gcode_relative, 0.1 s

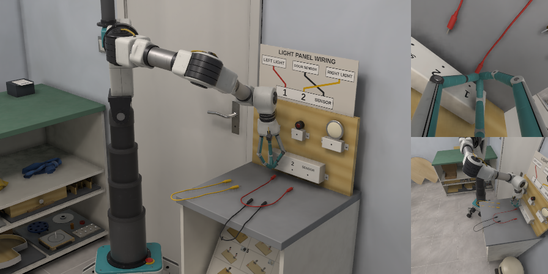R 578 -236 57, 15 12 -98, -76 65 -3, 0, tips 0 -7 198, 6 1 199, -4 3 198. Base. Camera 101 -2185 927, 10 93 -35, 99 -11 0

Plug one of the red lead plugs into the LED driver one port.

G91 G1 X-5.5 Y-7.6 Z-6.1 A-1.8 B1.5 C-0.4 S23.4
